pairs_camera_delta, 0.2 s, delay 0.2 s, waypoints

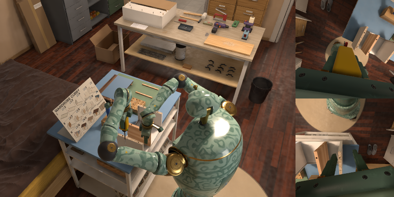R -5 245 1598, -2 72 69, -23 67 -71, 44. L -131 136 1436, -4 72 70, 28 -66 70, 42. Base. Camera 1562, 0 -72 -69

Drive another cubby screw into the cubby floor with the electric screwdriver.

R: position x=+1 y=-1 z=+0 rotation rx=-0.3 ry=+0.0 rz=+0.0 | L: position x=+1 y=-2 z=+0 rotation rx=-0.6 ry=+0.5 rz=-0.3 grip=-40 | base forward=-22 left=+20 turn_left=+1.5
